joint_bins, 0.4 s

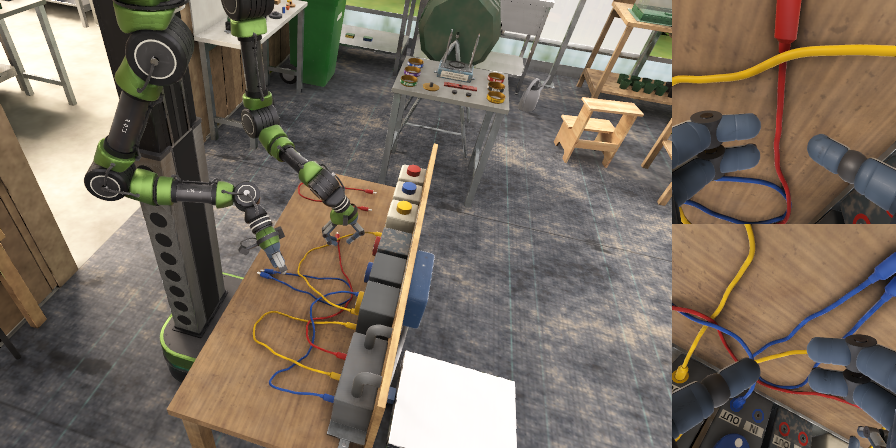R joints -20 -35 120 -53 -60 -87, 348 -225 936, 36 -1 -93, -60 76 -24, 30, tips 0 -24 130, 12 23 131, -12 23 131. L joints -34 1 86 -32 -59 -114, 475 3 870, 5 -12 -99, 94 33 1, 30, tips 0 24 129, 12 -23 130, -12 -23 131. Torso joints 784. Base. Camera 650 -1029 1895, -14 73 -67, 96 26 8

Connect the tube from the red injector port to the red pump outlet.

102 115 132 117 118 147 60 128 128 128 128 128 128 128 128 128 128 129 125 127 129 129 60 128 128 128 128 128 128 128 128 128 128 128 128 128
